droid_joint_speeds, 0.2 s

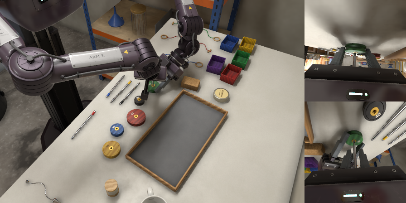R joints 70 10 -90 74 -62 12 32, 425 125 865, -28 50 -82, -87 -49 0, 20. L joints 73 48 -111 82 -39 44 20, 423 132 819, -27 -75 -60, 94 -34 0, 54. Torso joints 756. Camera 846 -446 1571, -38 51 -77, 81 59 0

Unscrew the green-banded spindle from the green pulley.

[-0.63, 0.64, 0.44, 1.22, 0.59, -1.59, 1.78, 0.82, 0.00, 0.00, 0.00, -0.01, 0.00, 0.01, -0.01, 0.59, 0.000]
